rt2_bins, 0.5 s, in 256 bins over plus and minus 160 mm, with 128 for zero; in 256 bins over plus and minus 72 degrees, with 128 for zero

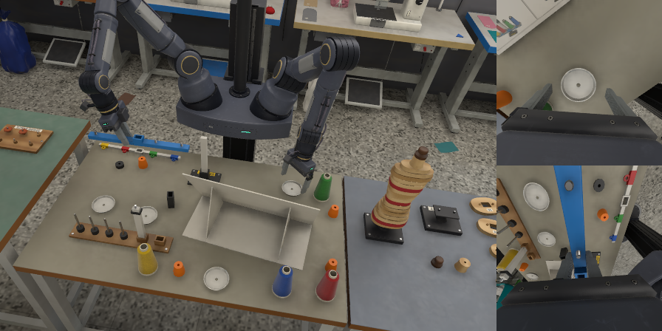R 386 -327 222, 0 30 -95, -100 -2 0, 24. L 299 270 47, 9 -10 -99, -71 -71 0, 104. Base. Camera 1323 175 1099, -71 -6 -70, -14 99 6

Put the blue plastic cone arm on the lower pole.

0 100 215 154 129 128 127 255 128 128 128 128 128 128 14 128 128 128
